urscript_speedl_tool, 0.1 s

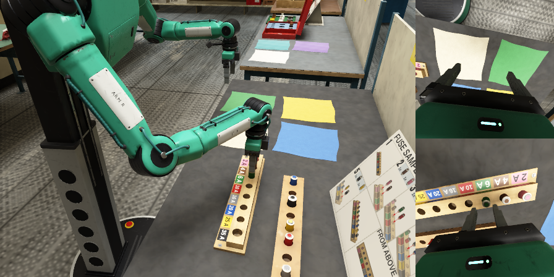R 138 663 865, 0 100 1, 27 -1 96, 38. L 85 534 1358, 1 100 0, 27 0 96, 110. Base. Camera 1555, -1 54 84, 100 3 0

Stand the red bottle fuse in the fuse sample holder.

speedl(in_tool([-0.068, -0.117, -0.030, 0.00, 0.00, 0.00]), a=5) # right
rq_move(168) # right
speedl(in_tool([0.000, 0.000, 0.000, 0.00, 0.00, 0.00]), a=5) # left
rq_move(0) # left
set_base([0.000, 0.000, 0.00])
